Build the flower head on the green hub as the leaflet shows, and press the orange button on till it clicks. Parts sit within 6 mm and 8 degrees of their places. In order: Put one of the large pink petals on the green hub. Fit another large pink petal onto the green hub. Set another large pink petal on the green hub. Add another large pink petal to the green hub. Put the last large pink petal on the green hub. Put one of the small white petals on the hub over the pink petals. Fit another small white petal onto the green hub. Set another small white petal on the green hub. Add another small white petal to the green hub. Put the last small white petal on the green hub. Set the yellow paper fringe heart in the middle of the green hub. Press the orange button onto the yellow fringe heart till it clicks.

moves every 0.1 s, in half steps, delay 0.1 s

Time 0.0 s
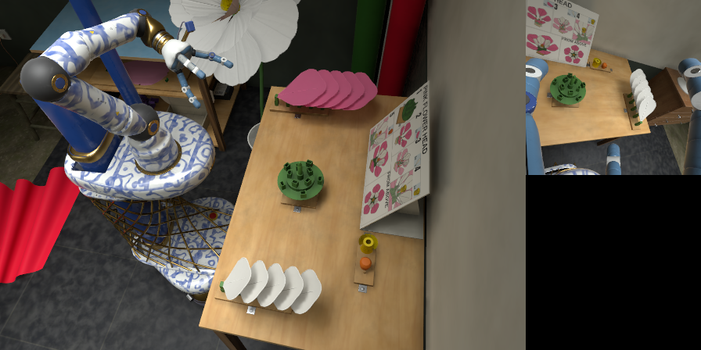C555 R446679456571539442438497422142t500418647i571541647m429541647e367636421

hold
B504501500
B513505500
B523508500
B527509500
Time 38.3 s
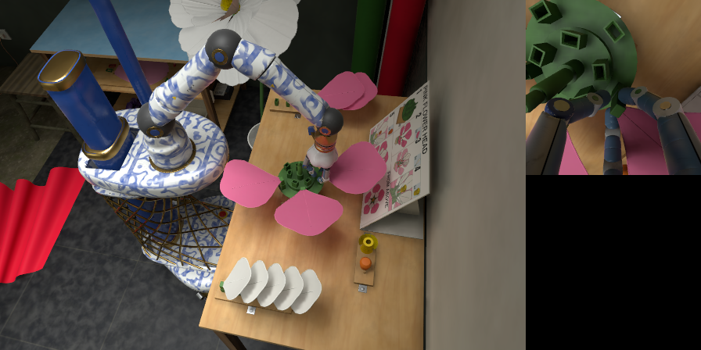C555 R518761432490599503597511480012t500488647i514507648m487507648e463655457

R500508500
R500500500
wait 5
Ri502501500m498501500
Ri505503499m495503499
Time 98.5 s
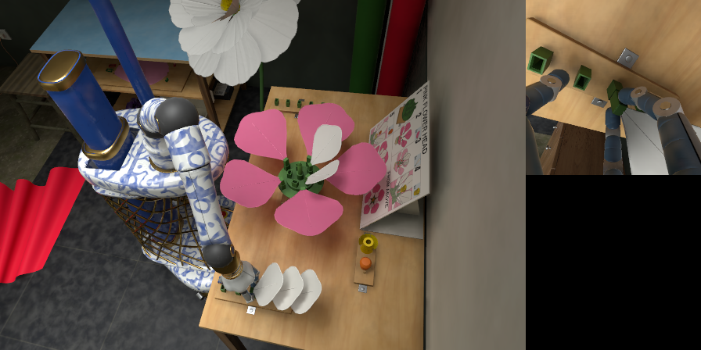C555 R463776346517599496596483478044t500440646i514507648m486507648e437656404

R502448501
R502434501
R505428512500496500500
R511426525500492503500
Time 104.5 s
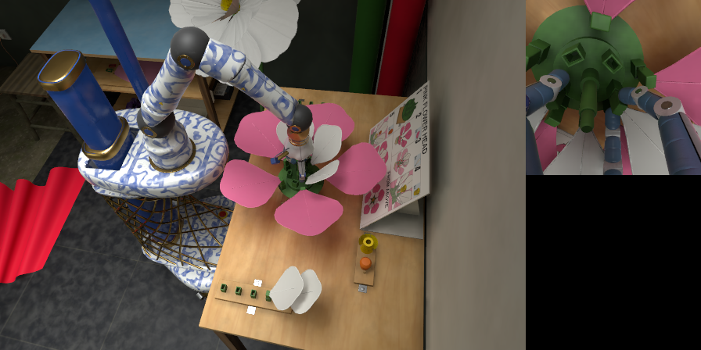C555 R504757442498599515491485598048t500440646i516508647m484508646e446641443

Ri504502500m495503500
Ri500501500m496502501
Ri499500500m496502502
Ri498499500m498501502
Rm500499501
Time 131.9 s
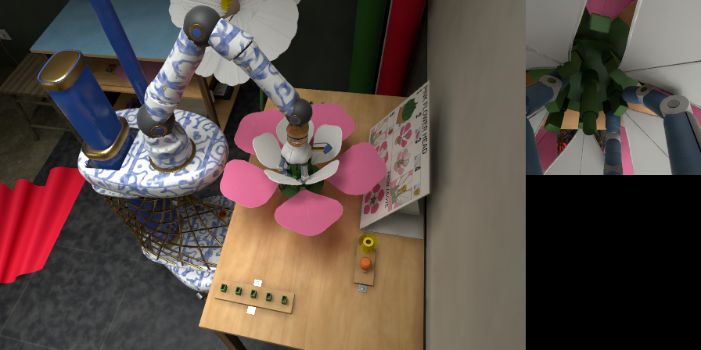C555 R501757430492599486449484415051t500440646i518510647m482510646e450643467

R505464512
R503456503502498501500
R504462498502486501500
R507474498502472501500
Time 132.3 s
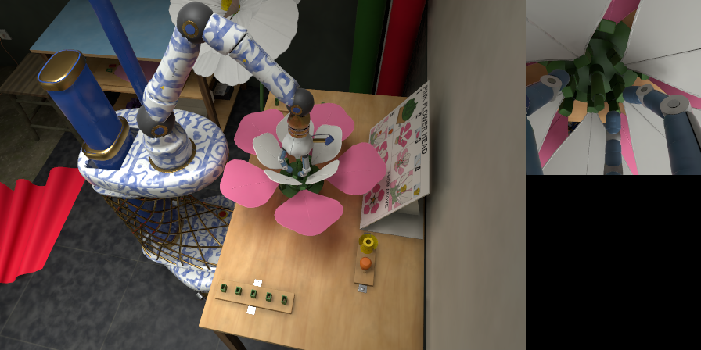C555 R502749431493599486453484413051t500440646i518510647m482510647e446641467

R508484499500460503500
R507488498499452504500
R507492498499448504500
R508492496499448504500
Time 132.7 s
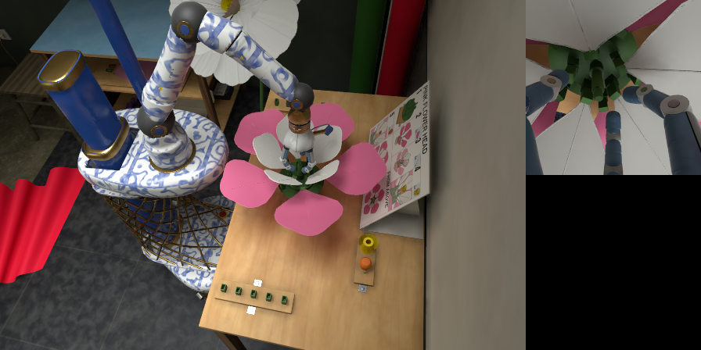C555 R504746431496599484486483402051t500440646i518510647m482510647e444639465

R508492496499446504500
R508492496499446504500
R508492496497448503500
R508492496496448505500
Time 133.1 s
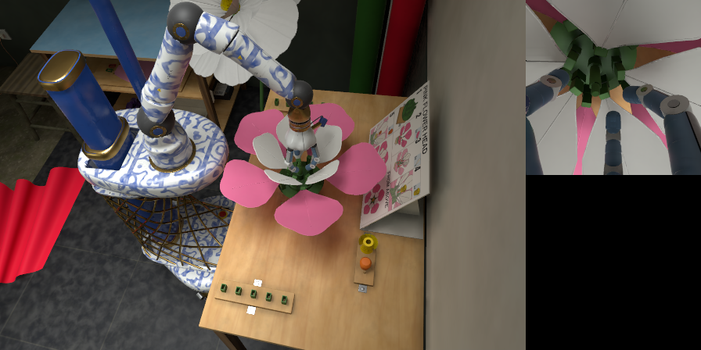C555 R506744430500598482526482405051t500440646i518510647m482510647e442637462

R508492496496448505500
R508492496496452505500
R510496498496462505500
R511498496497474503500
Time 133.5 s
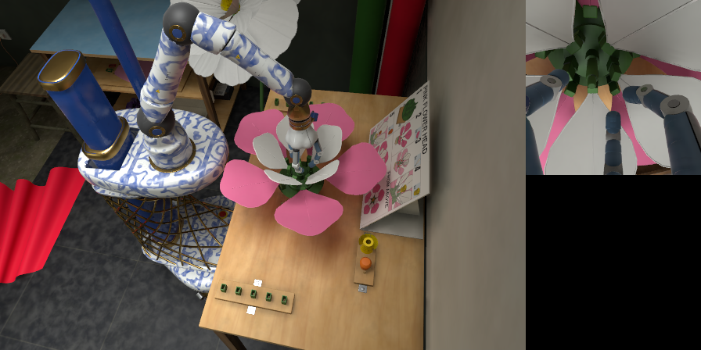C555 R508743429504598479558481421051t500440646i518510647m482510647e441637461

R507500498499486502500
R501500498
hold
hold
Rt500500502
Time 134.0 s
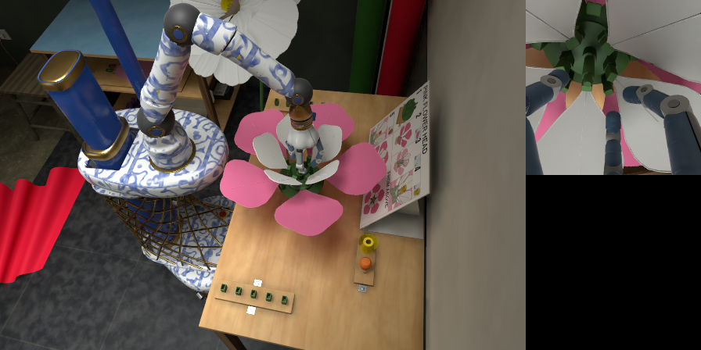C555 R508743429504598479563481425051t500440646i518510647m482510647e441637460

Rt500502502
Rt500501502
Rt500498501
hold
Rt500496501
Rt500496500
Rt500496500
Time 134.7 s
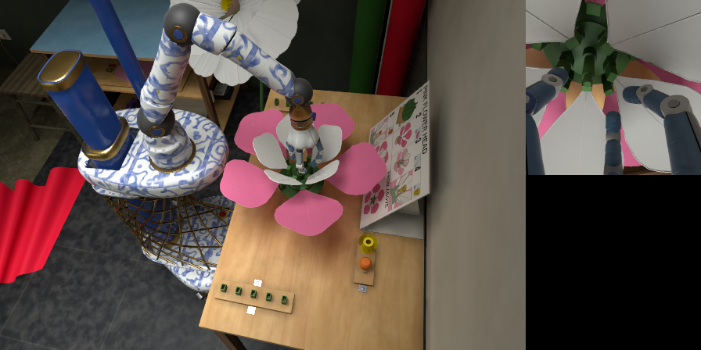C555 R508743429504598479563481425054t500435649i518510647m482510647e441637460

Rt500495500
hold
Rt500496500
Rt500495500
Rt500495500
R499506502t500495499
R497512503t500494499
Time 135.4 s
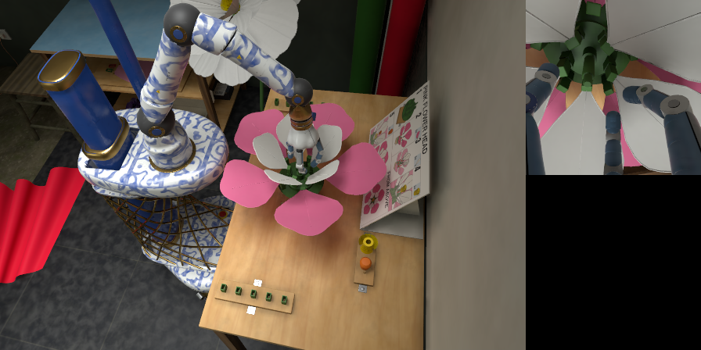C555 R508743429504598479563481425060t500427649i518510647m482510647e441637460

R495516503t500494499
R495520503
R496518505t500495498
R497514503t500494498
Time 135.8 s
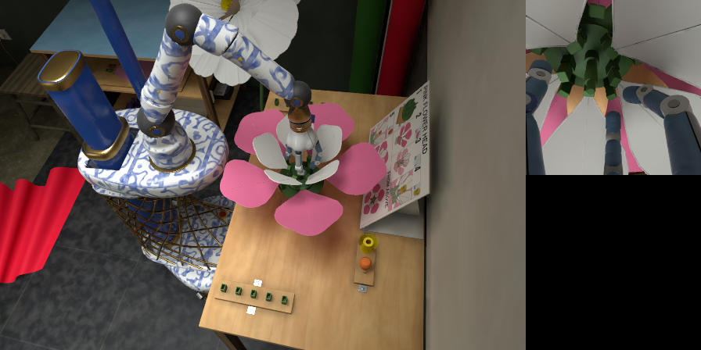C555 R507747430504598479563481425064t500420648i518510647m482510647e442638461

R497508500t500494498
hold
Rt500497499
hold
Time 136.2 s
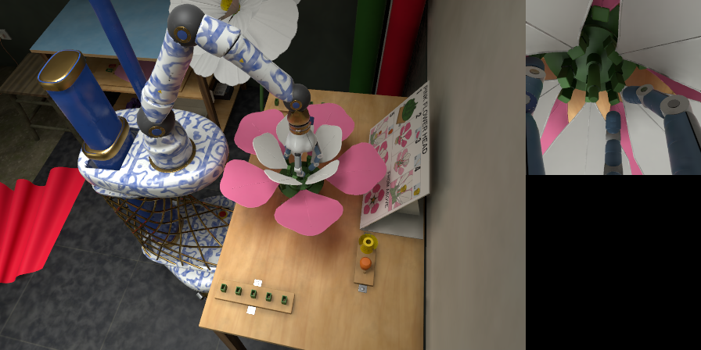C555 R507748430504598479563481425070t500412645i518510647m482510647e443638461

hold
R499502502
R499504502
R497506503
R497506503
R497506503
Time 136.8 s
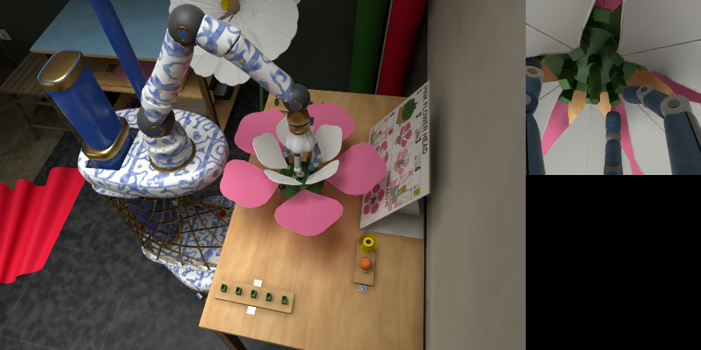C555 R507749430504598479563481425070t500412645i518510647m482510647e443638461

R497508503
R497508503
R499508502
R499508502
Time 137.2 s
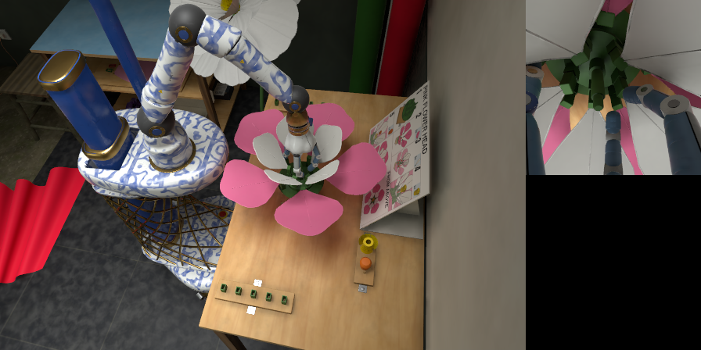C555 R506751431504598479563481425070t500412645i518510647m482510647e444639461

R500508500
R500508500
R500508500
R500506500
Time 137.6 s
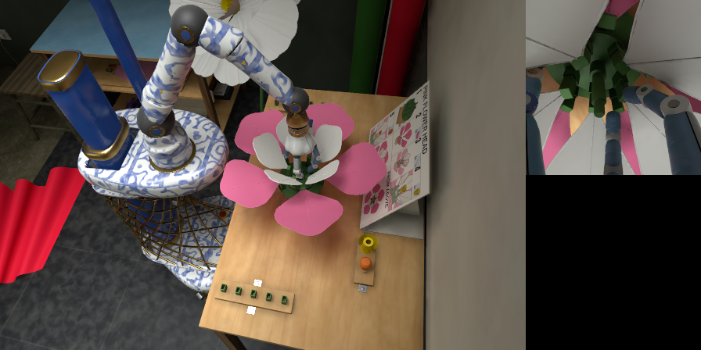C555 R506753431504598479563481425070t500412645i518510647m482510647e445639462

R500504500t500499500
Rt500498499
Rt500497498
hold
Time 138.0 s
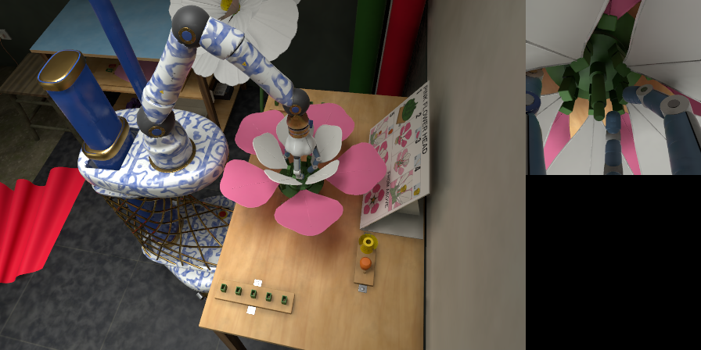C555 R506753431504598480563482424070t500411645i518510647m482510647e445639461

Rt500498498
Rt500497497
R500496500t500496497
R501488498t500496498
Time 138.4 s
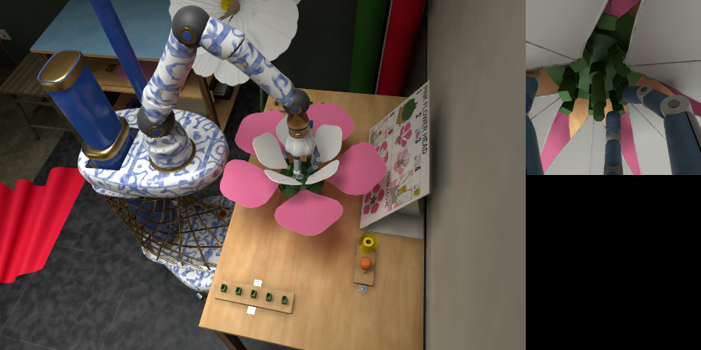C555 R506754431504598479563482424071t500410643i518510647m482510647e445639461

R504478495t500504503
R506474492t500505504
R506472490t500504503
R509470489
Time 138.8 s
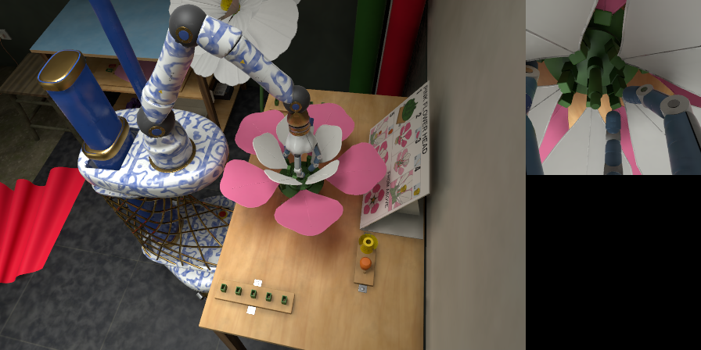C555 R507749430504598479563481425070t500412645i518510647m482510647e443638461

R509470489t500501500
R506474492
R504484495
hold
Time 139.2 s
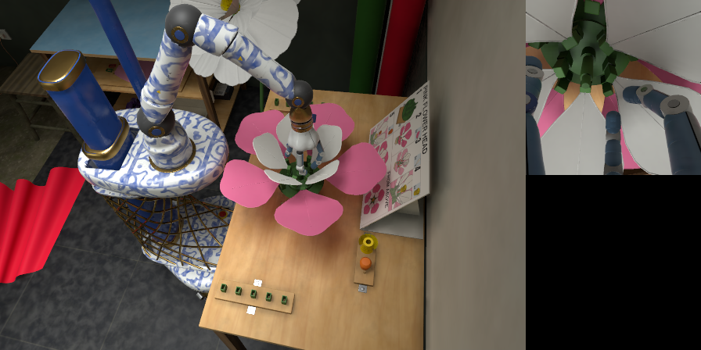C555 R509743428504598479563481425069t500413645i518510647m482510647e441637460

hold
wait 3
R500502500
hold
hold
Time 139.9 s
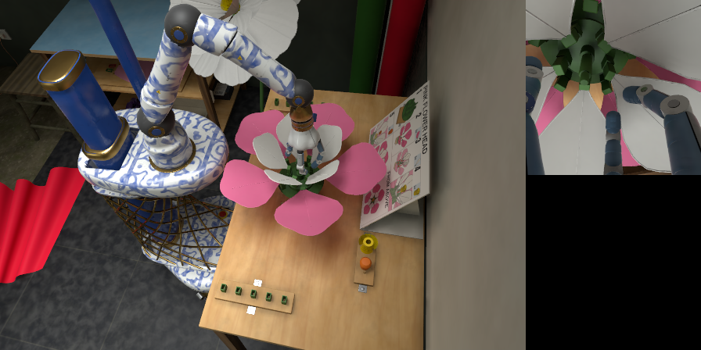C555 R509743428504598479563481425069t500413645i518510647m482510647e441637460

hold
R501476496501502496500t500511502i520512500m480512500
R506452490503504490500t500516502
R512442479508510478500t500517501
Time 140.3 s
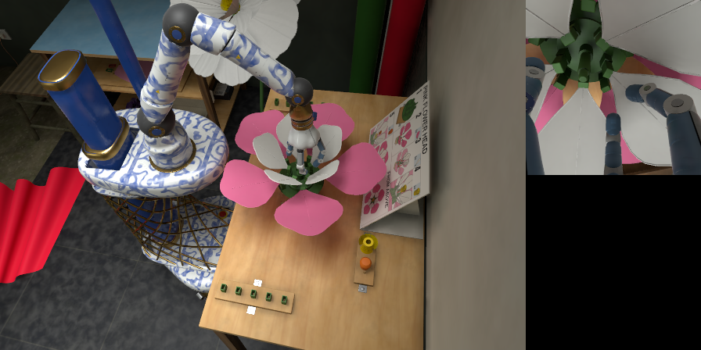C555 R510738427507598480561480424082t500422647i530517647m470518647e438635459

R524442468513518466500t500516499
R530444458515524458500t500516500
R537448450514530455500t500517500
R546450439515538463500t500517500
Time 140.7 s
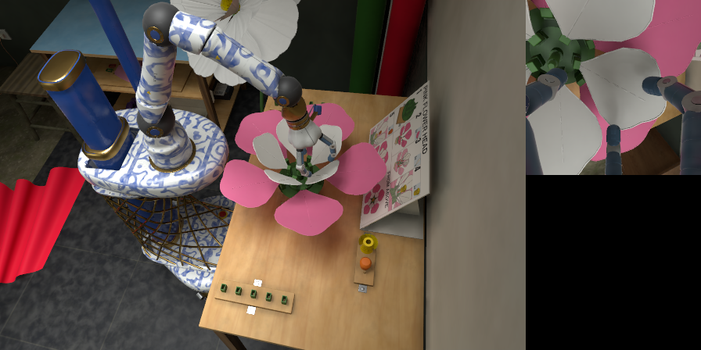C555 R517726418533593486539473412080t500443647i538522647m462522647e429631454

R556452430515542476500t500513500
R563460425516544493500t500503500i494497499m506496499
R564466426519544508500t500501500i500501500m499500500
R562478429523540519500t500502500i501501500m499500500
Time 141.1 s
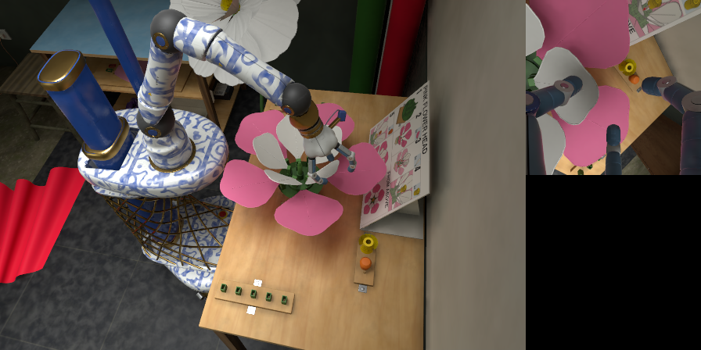C555 R530716403534593487506484402069t500453647i535521646m465520646e441637450

R558492434529534524500
R551510439526524522500
R546526445520516517500i501500500
R540544452512508507500
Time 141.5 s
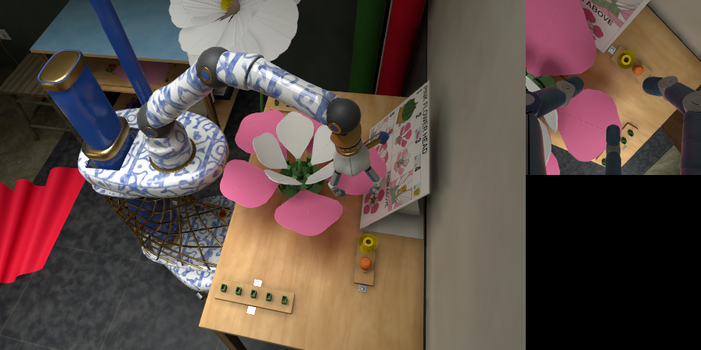C555 R541717390516599500488502401071t500456647i538522646m462521646e463659434

R535560459506502502500
R528576466
R524590471
R519600477
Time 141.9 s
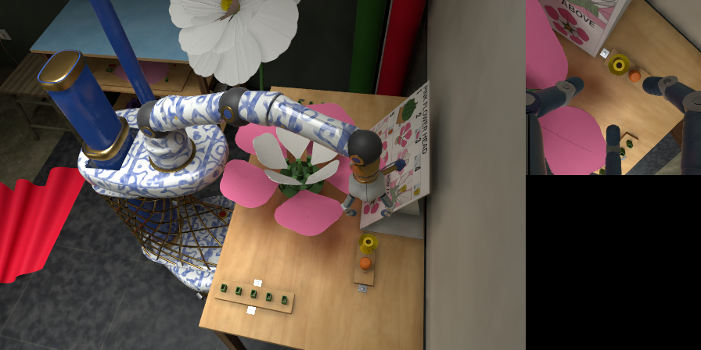C555 R548733382515599502487504401071t500456647i538522646m462521646e470677424

R514604483
R509602489
R505596494
R503576497
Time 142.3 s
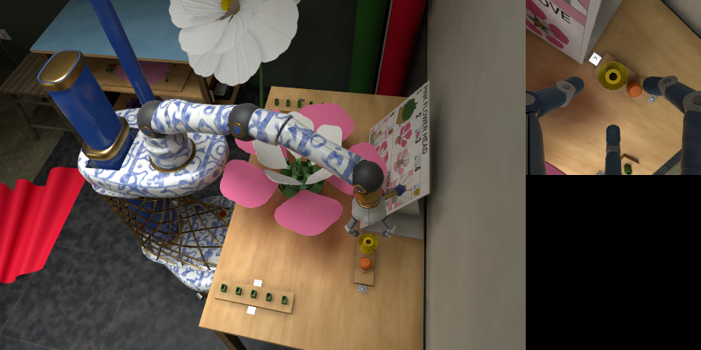C555 R550756379515599502487504401071t500456647i538522646m462521646e473686422

R500554500
R500528500
hold
hold
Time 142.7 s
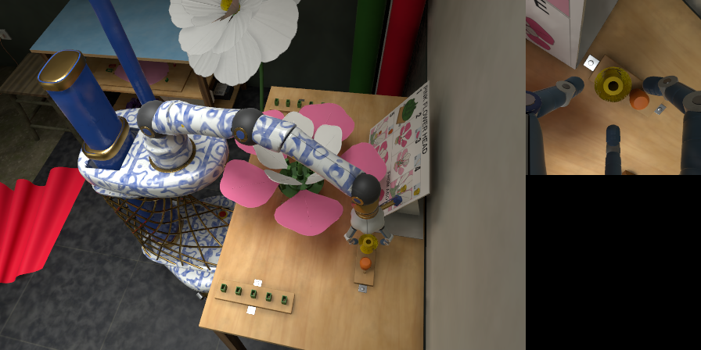C555 R550763379515599502487504401071t500456647i538522646m462521646e474689422

hold
hold
R500510500
R500524500
R503536500
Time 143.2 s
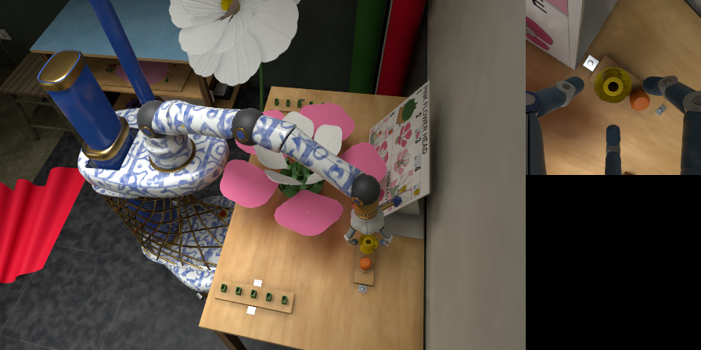C555 R550766379515599502487504401071t500456647i538522646m462521646e474690422

R503542500
R500542500
R500538500
R500532500
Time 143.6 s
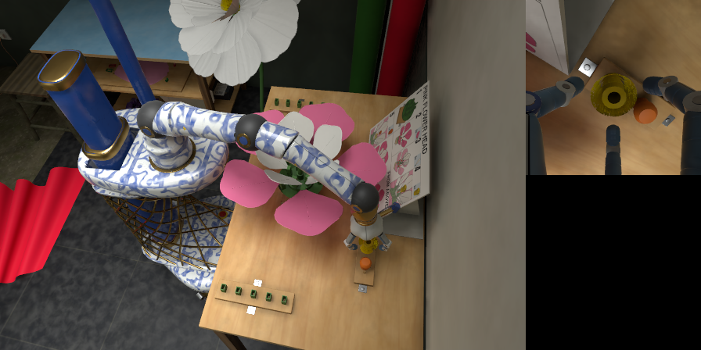C555 R550775379515599502487504401071t500456647i538522646m462521646e475695421

R500524500
R500512500
hold
hold
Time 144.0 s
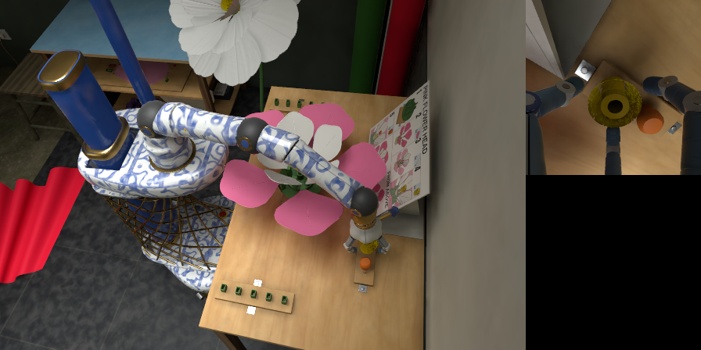C555 R551778379516599502486504401071t500456647i538522646m462521646e475696421

hold
R498500499t500505500i496498500m504498500
R498500496
Rt500505500i496498500m504498500
Rt500506500i496497500m504498500
Rt500506500i496497500m504498500
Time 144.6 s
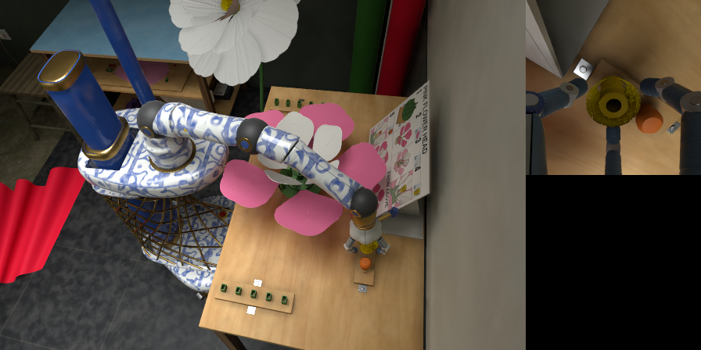C555 R550778378516599502486504401063t500461647i535520647m466520646e475697421

Rt500506500i496497500m504498500
Rt500506500i496498500m504498500
Rt500506500i496498500m504498500
Rt500501500i499500500m504498500
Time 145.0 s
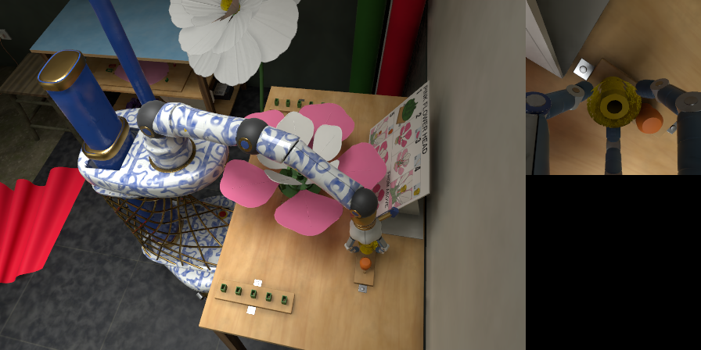C555 R550778378516599502487504401052t500468647i531518647m470517646e475697421

R500500500m504498500
Rm504498500
Rm504497500
Rt500506499i495497499m503498499
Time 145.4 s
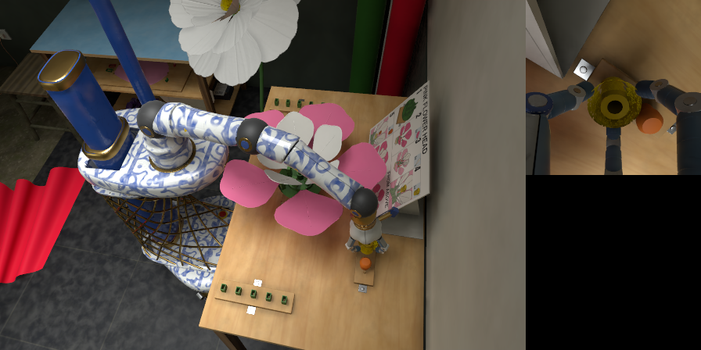C555 R550778378515599502486504401049t500468647i531518647m474515647e475697421

Rt500512496i487492496m510494496
Rt500517494i480488492m517490492
R500498500t500517493i480488491m519489491
R500484500t500516494i481488492
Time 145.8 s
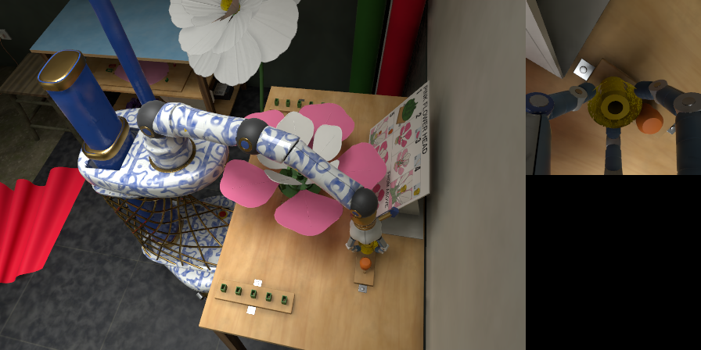C555 R550778378515599502486504401045t500470647i528517646m475514646e475697421

R500468500
R500452500
R500436500
R497416503
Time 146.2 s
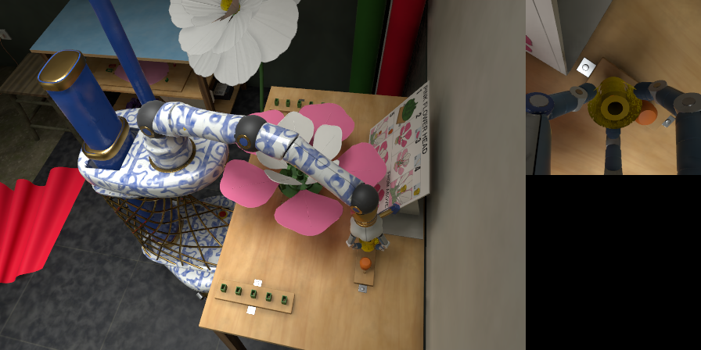C555 R550770378516599502487504401045t500471646i528517646m475514646e474691421

R496400505
R494394508
R490394512
R485394518
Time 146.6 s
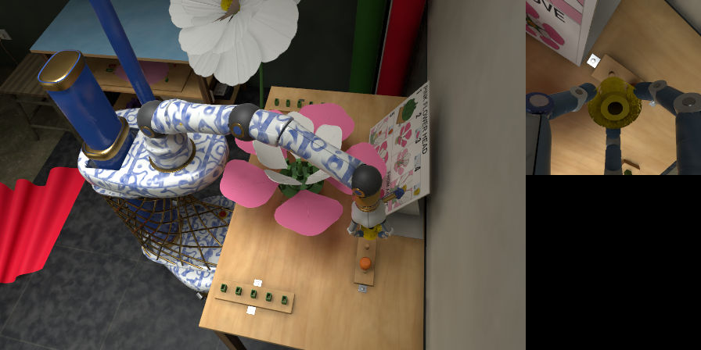C555 R549749380516599502487504401045t500471646i528517646m475514646e471680423

R479396525
R474402531
R466408537e472428542
R460418548
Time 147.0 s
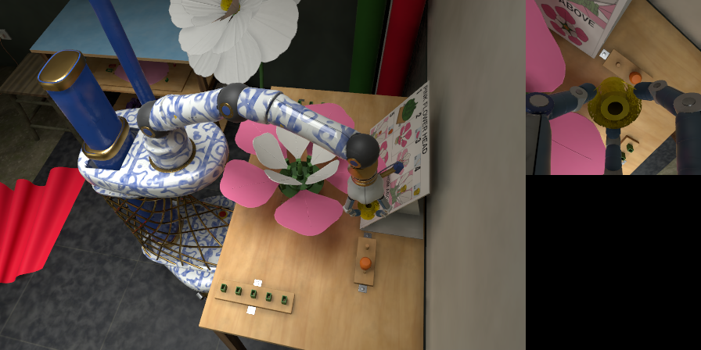C555 R544727385516599502487504401044t500471646i528517646m475514646e466665430

R455432556
R447446563
R441460571i482487493m519491492
R436474577
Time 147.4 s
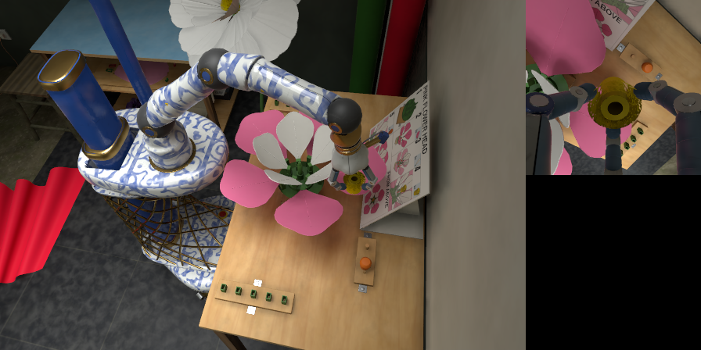C555 R534713398516599502487504401044t500471646i528517646m475514646e454647443

R432488581
R431500583
R432508581
R437520578
